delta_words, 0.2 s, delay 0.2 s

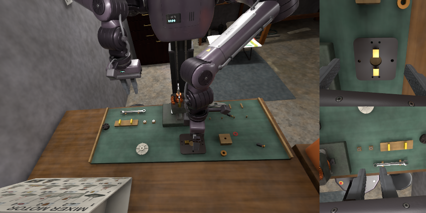R -159 389 452, 0 100 0, -100 0 3, 22. L 74 538 327, 0 100 0, -13 0 -99, 110. Base. Camera 623, -9 74 67, 99 13 0

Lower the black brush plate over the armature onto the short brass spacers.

R left 66 down 6 near 24 tipaway 0 L left 15 down 22 near 6 ccw 6 B500500500
